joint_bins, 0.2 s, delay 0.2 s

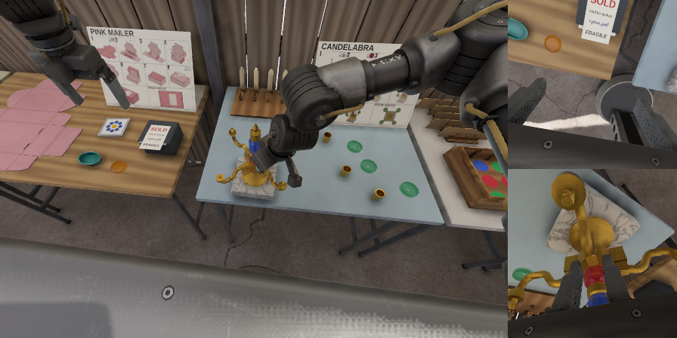R joints 100 5 -106 116 -63 -17 154, 451 21 151, 25 26 -93, -71 71 0, 26. L joints -37 134 37 108 -70 29 140, 474 421 314, 0 0 -100, 0 -100 0, 110. Torso joints 714. Base. Camera 120 9 636, 54 7 -84, 12 -99 0

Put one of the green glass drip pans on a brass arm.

146 126 130 105 124 176 59 152 128 128 128 128 128 128 128 255 128 128 128 128
